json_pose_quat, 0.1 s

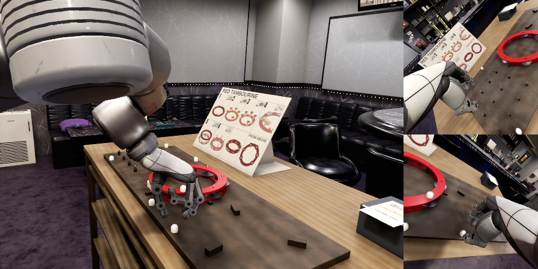R 500 -255 66, 0 1 -100, 94 -34 0, 27, tips 15 29 135, 26 73 136, 7 72 135, -11 43 71. L 560 275 193, 0 0 -100, -94 35 0, 36, tips 14 -25 134, 26 -77 136, 7 -76 135, -11 -43 71. Camera 283 -794 376, 44 87 -24, 89 -45 3
{"right": {"position": [0.500, -0.255, 0.066], "rotation": [0.001, -0.820, -0.573, -0.003], "gripper": 0.027, "thumb": [0.015, 0.029, 0.135], "index": [0.026, 0.073, 0.136], "middle": [0.007, 0.072, 0.135], "ring": [-0.011, 0.043, 0.071]}, "left": {"position": [0.560, 0.275, 0.193], "rotation": [0.002, -0.572, 0.820, 0.001], "gripper": 0.036, "thumb": [0.014, -0.025, 0.134], "index": [0.026, -0.077, 0.136], "middle": [0.007, -0.076, 0.135], "ring": [-0.011, -0.043, 0.071]}}

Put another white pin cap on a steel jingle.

{"right": {"position": [0.499, -0.257, 0.053], "rotation": [0.001, -0.820, -0.572, 0.000], "thumb": [0.015, 0.028, 0.134]}, "left": {"thumb": [0.014, -0.024, 0.134]}}
